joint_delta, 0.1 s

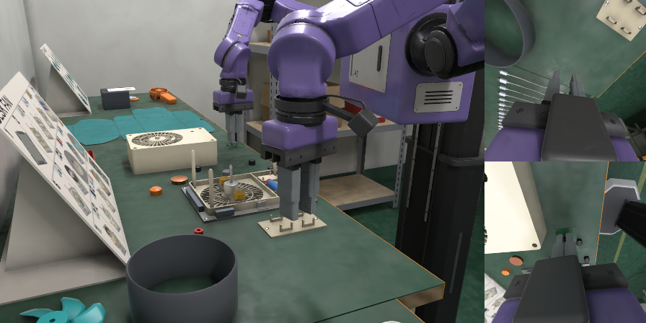R joints 116 30 57 110 84 77 -56, 445 -91 867, 0 1 -100, -97 -26 0, 5. L joints 166 52 -8 105 -36 -72 -35, 441 459 918, 0 0 -100, -89 -46 0, 22. Torso joints 693. Base. Camera 606 964 1163, -16 -93 -32, -98 17 -1

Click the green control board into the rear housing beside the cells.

R528445553484538546514495 L499500500499500500499500
